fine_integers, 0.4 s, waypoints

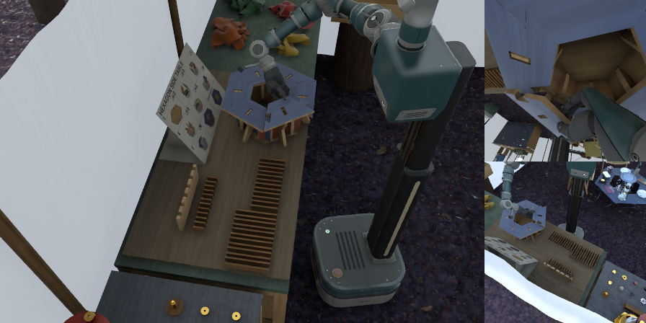R 340 -288 991, -43 90 -6, -7 -10 -99, 7, tips 16 35 124, 23 57 125, 6 56 124, -10 43 56, -22 42 51. Base. Camera 570 966 2191, -3 -63 -78, -100 9 -4
34026,-28840,99118,-16250,-2778,4310,711,1554,3452,12423,2344,5720,12522,621,5608,12435,-993,4315,5562,-2196,4224,5067,0,0,0

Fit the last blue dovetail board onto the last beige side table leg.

34002,-29147,97565,-16248,-2814,4299,0,1467,5148,11825,2262,4981,12252,570,4896,12104,-1005,4341,5552,-2145,4180,5103,-1,3,6
